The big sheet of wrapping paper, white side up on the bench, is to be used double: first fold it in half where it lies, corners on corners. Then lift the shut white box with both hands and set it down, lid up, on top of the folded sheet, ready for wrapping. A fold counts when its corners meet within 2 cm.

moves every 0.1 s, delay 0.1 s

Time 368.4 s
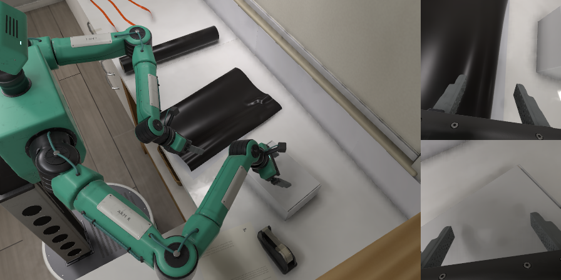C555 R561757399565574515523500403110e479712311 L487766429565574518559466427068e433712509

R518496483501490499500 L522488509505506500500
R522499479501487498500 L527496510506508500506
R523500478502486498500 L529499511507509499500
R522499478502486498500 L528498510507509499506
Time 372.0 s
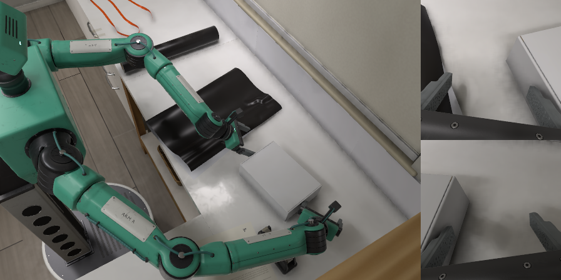C555 R592774367541567562584499445107e479722314 L539774438573567513517501401108e436711496

R493485512 L502484492
R494472512 L501471492
R494462512 L500461493
R494458511e504495503 L500456493e501478497
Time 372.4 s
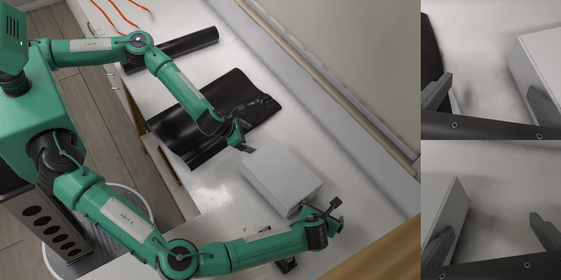C555 R592767368541567562584499445107e479720312 L540767438572568514518502402107e436708496

R494460511e503488502 L501459493e501479495
R494474511 L501473492
hold
hold
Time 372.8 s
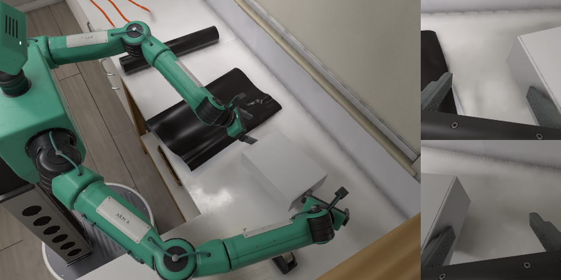C555 R592754368541567561584499445107e478714311 L540754438572568514517502402107e436699497

L501497492
hold
hold
hold
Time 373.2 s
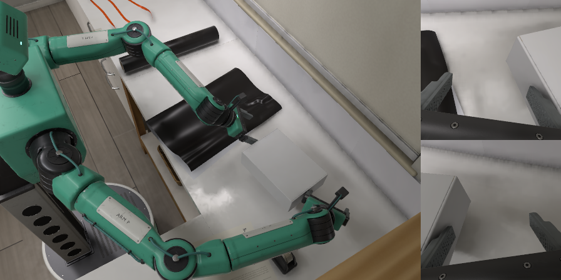C555 R592754368541567562584499445107e478714311 L540754438572568514518502402107e436699497

hold
R478498525501498501500 L483497506
R461498540 L465497520498500498500
R450497549501497501500 L456495529498499498500
R450496548 L456495528
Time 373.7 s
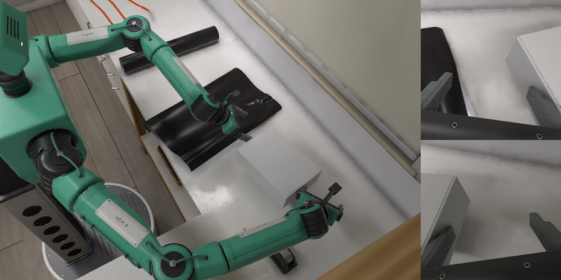C555 R586755373541567562584499446107e475713307 L533755443572568514518502402107e434697506

R452499546 L458497527e483493540
R452500546502497502500 L459498527498499499500e482493537
R452499547 L458498527e480494536
R451498547501497501500 L457497528498499499500e477495537
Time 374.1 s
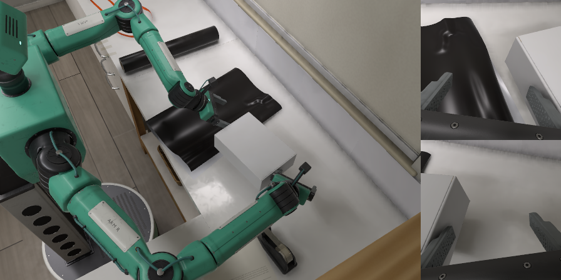C555 R568754389540567562585498447107e470712301 L514754458572567515519501402107e426693526

R450498547501497501500 L457497528e476498535
R450498547 L458497528498499499500e474497534
R451499546502497501500 L459497528e472498533
R451499546 L459497529498499498500e469498533
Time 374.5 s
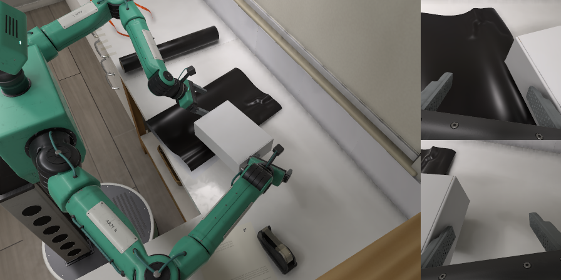C555 R551754404539567563586498448107e469711299 L495754472572568516521501402107e414690542

R450499546 L459497529498499498500
R450499546501497502500 L458498529
R451499545 L460498528498499499500e463502529
R455502542 L464500525e466502523
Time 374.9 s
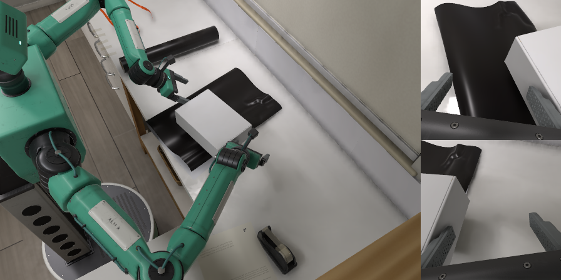C555 R534754419538567564587499450107e471712302 L477754486572568517522501402107e399690557

R463510534502498501500 L473507519499499498500e474507518
R473517527 L483516512e484514512
R482524519 L493523505e494521506
R488527514 L500526500e501523502
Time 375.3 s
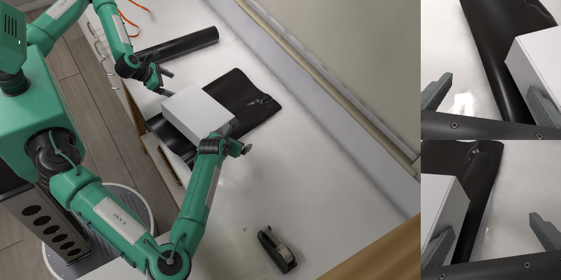C555 R522758431537567564587499451107e475715307 L464759497571568518523502403107e387692566

R491525509e505508508 L503523495e507519498
R493519505 L504516491498500498500
R494512503 L504511488
R494510502 L505508487
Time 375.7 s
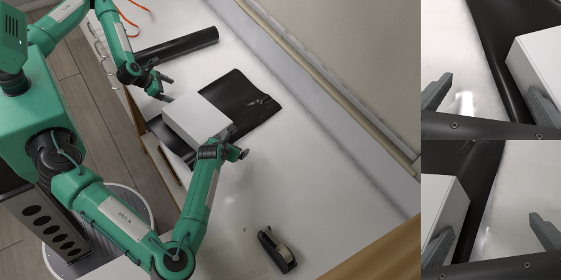C555 R521769432537567564587499451107e476717308 L464769498571568518524502403107e387699566

R494506502 L506505488
R494503502 L506502488
R494501502 L506500488
R494501502 L505499488
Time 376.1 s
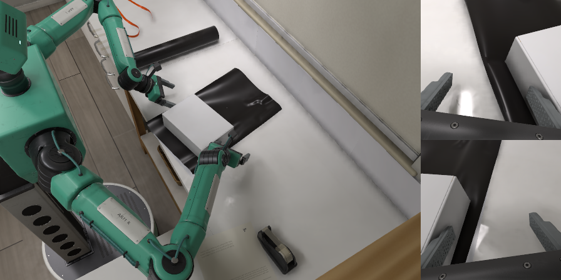C555 R522772429537567564587499451107e475718307 L464773495571568519524502403107e390702564

R494501504 L505499489
R493502506 L504500491
hold
hold
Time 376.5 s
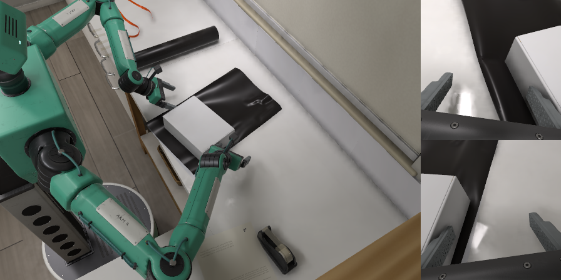C555 R523773427537567565587499451107e474718306 L465773493571568519524502403107e392703563

hold
hold
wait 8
R493499508500498501500 L503498493
R494499507 L503498491499500499500
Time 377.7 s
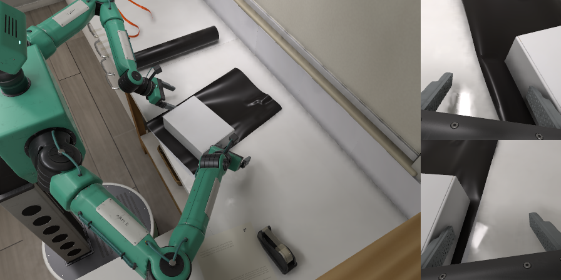C555 R522774427537567565587499451107e474718306 L465774493571568518524501403107e392704563

R494499507501498501500 L503498490499499499500e511500494
R494499507501498501500 L503498491e510500494
R493499507 L502498491e507502495
R493499507501498500500 L502499491498500498500e508502495
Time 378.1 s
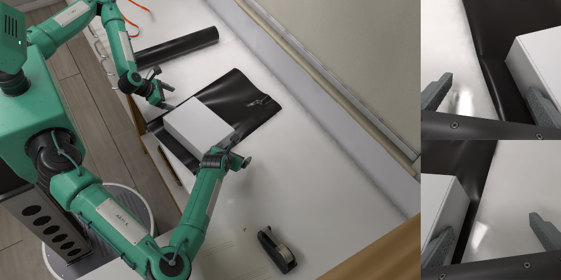C555 R523774427536567565588499452107e474718305 L465773492571568520525501403107e394703562

Le506502496
R493499508501498501500 L503498493499500499500
hold
hold
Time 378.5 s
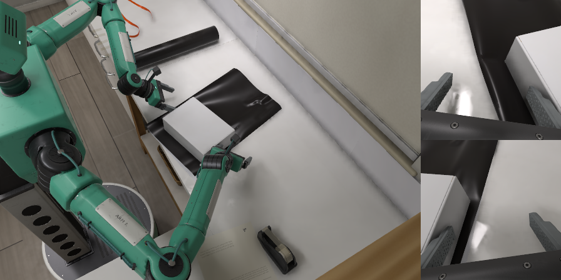C555 R523774427535567565588499453107e473717305 L464774491571568520526501403107e395703561

hold
R492497508 L504497494
R491496508 L503495494
R488496507 L500494493
R484497505 L496495491
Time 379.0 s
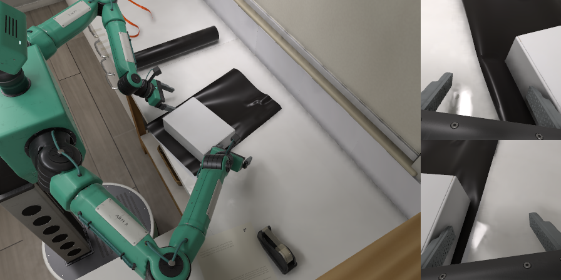C555 R523773427535567565588499453107e473717305 L464773491571568520526502403107e395703561

R481497504 L493496490
R481498503 L492497489
R484499504 L495497490
R488499504 L500497490
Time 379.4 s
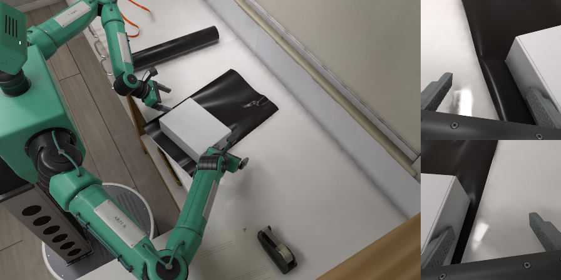C555 R519773425535567565588499453107e472717303 L460773489571568520526502403107e395704561

R493499504 L505498491
R496499505 L507498491
R497499505 L508498491
R497499505 L508497491
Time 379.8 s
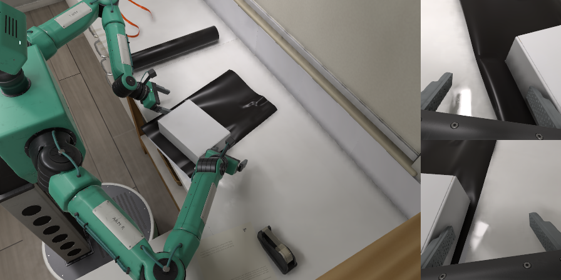C555 R519773423535567565588499453107e470716302 L460773488571568520526502403107e396705560

R495500506 L507498492
R494501507 L506499494
hold
hold
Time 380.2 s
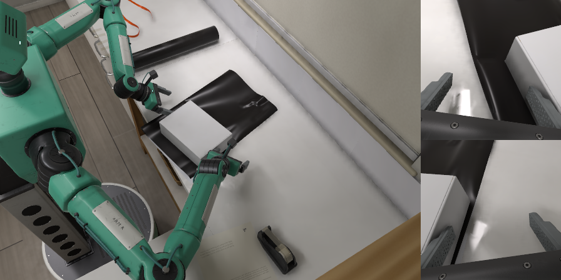C555 R521773422535567565589499453107e470716301 L461773487571568520526502403107e397705559

hold
hold
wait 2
R498499512 L509498498
R503499515 L515498501e503497498
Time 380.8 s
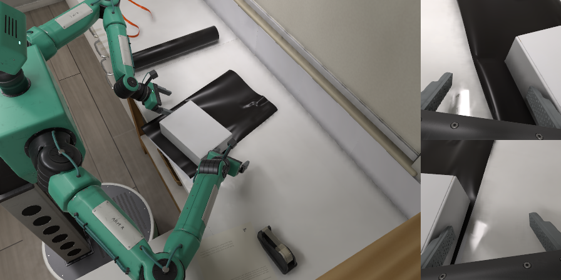C555 R521774422535567565589499453107e470716301 L462773487571568520526501403107e397705560

R507499517 L519498503e503497498
R507499516 L519499503e503498498
R506499516 L518498503
R505499516 L517498503
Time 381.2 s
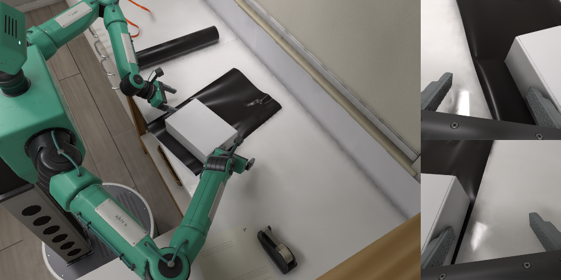C555 R526774425535567566589499454107e473717305 L467774490571568520526501403107e397704560

R501499514 L512498500
L507498497
hold
L504498495
hold
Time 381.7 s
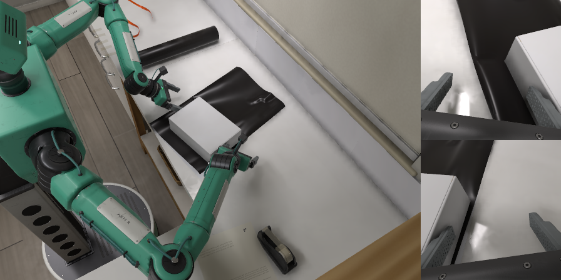C555 R529774427535567566589499454107e475718307 L470774492571568520526501403107e396703560

R493499508 L503498496
R498498503 L499497500
R503495498 L494494505
R506487495 L491486509e486492509
R508477492e499489497 L490478510e485484509
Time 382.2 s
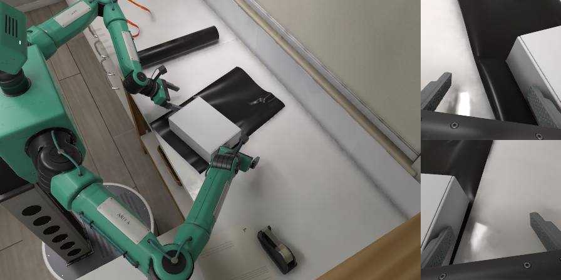C555 R530773426534567566589500454110e475717307 L469773493571568519525501403110e395703562

R509468491 L489469510e483477510
R512463492 L490464511e480475511
R522463493 L488464515e474477513
R531467493 L486467519e469479514
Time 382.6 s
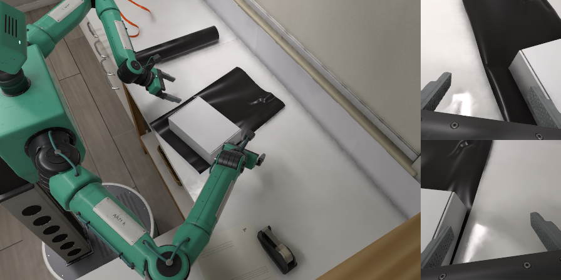C555 R534762423534567566589500454110e474712305 L466761497572567519525500403110e388695566

R537469494 L485470522e466481513
R540470494 L484471523e463483513
R542471493 L484471523e461486513
R539473493 L485473522e463486510
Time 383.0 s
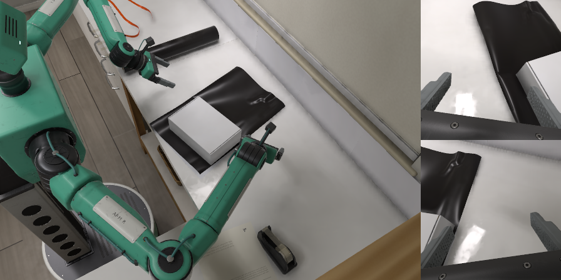C555 R550749420534567566589500454110e477710308 L460749505572567519526500403110e373687571

R524482495 L489483514
R508493498
R500498500
hold
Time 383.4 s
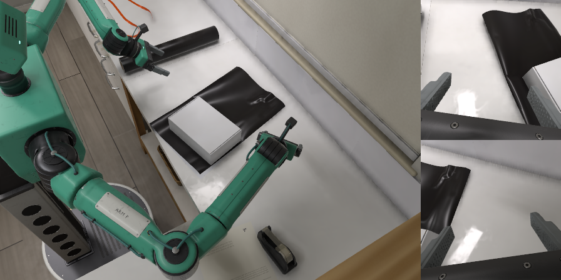C555 R561742418534567566589500454110e480709312 L456741511572567519526500403110e363683574

hold
hold
hold
L499499500
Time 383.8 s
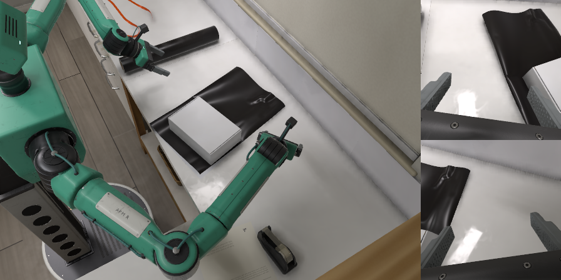C555 R561742418534567566589500454110e480709312 L456742511572567519526500403110e363683574

hold
hold
hold
hold
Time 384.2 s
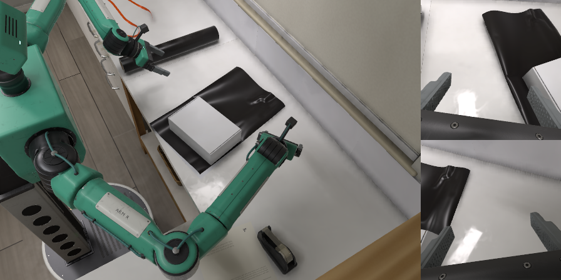C555 R561742418534567566589500454110e480709312 L456741511572567519526500403110e363683574

done
